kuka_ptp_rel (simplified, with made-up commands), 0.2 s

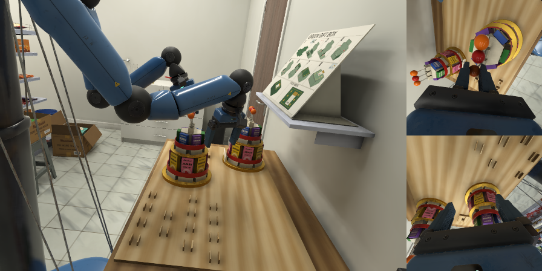R joints -14 30 80 16 -111 -89, 568 -37 225, -9 25 -96, -95 -32 0, 94. L joints -10 2 128 0 -104 88, 489 143 278, 44 -8 -90, -88 18 -45, 24. Torso joints 838. Base. Camera 339 -821 523, 20 92 -33, 98 -17 11

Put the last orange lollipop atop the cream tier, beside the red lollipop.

R: PTP_REL {A1 0.02, A2 -0.06, A3 0.14, A4 0.01, A5 -0.06, A6 0.00}
R: GRIP(94.0)
L: PTP_REL {A1 0.15, A2 0.12, A3 0.04, A4 0.34, A5 -0.24, A6 0.10}
L: GRIP(37.9)
